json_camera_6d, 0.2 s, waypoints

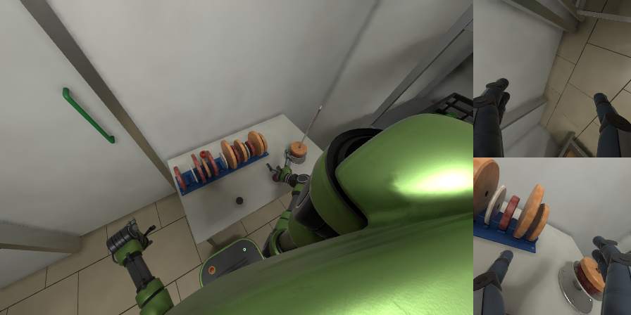R 248 10 955, -14 -71 69, 73 -55 -42, 124, tips 0 -71 145, 12 70 147, -12 70 147. L -486 381 804, -45 7 89, 54 81 21, 126, tips 0 75 145, 12 -74 147, -12 -74 147. Base. Head -29 56. Camera 922, 0 -56 -83
{"right": {"position": [0.248, 0.010, 0.955], "rotation": [-0.673, -0.440, -0.594, 0.726, -0.549, -0.416], "gripper": 0.124, "thumb": [0.000, -0.071, 0.145], "index": [0.012, 0.070, 0.147], "middle": [-0.012, 0.070, 0.147]}, "left": {"position": [-0.486, 0.381, 0.804], "rotation": [0.712, -0.576, 0.402, 0.542, 0.815, 0.207], "gripper": 0.126, "thumb": [0.000, 0.075, 0.145], "index": [0.012, -0.074, 0.147], "middle": [-0.012, -0.074, 0.147]}, "base": [0.000, 0.000, 0.000], "head": [-0.499, 0.971]}

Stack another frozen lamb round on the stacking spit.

{"right": {"position": [0.212, 0.004, 0.944], "rotation": [-0.785, -0.312, -0.535, 0.569, -0.703, -0.425], "gripper": 0.124, "thumb": [0.000, -0.071, 0.146], "index": [0.012, 0.070, 0.147], "middle": [-0.012, 0.070, 0.147]}, "left": {"position": [-0.487, 0.381, 0.804], "rotation": [0.712, -0.576, 0.401, 0.542, 0.814, 0.207], "gripper": 0.126, "thumb": [0.000, 0.075, 0.145], "index": [0.012, -0.074, 0.147], "middle": [-0.012, -0.074, 0.147]}, "base": [0.000, 0.000, 0.000], "head": [-0.498, 0.971]}
